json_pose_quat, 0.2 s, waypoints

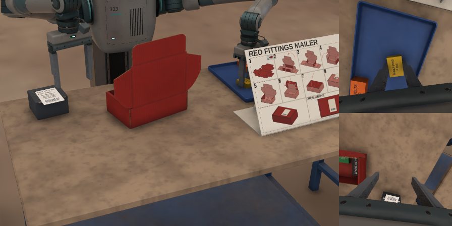R 705 -363 228, 0 0 -100, 24 -97 0, 100. L 544 373 20, 0 0 -100, 38 -92 0, 41. Base. Camera 2156 -630 917, -81 33 -49, 38 93 1
{"right": {"position": [0.705, -0.363, 0.228], "rotation": [0.001, -0.993, -0.120, 0.001], "gripper": 0.100}, "left": {"position": [0.544, 0.373, 0.020], "rotation": [0.002, -0.981, -0.195, 0.000], "gripper": 0.041}, "base": [0.000, 0.000, 0.000]}

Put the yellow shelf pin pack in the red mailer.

{"left": {"position": [0.544, 0.371, 0.037], "rotation": [0.002, -0.981, -0.195, -0.001], "gripper": 0.037}}
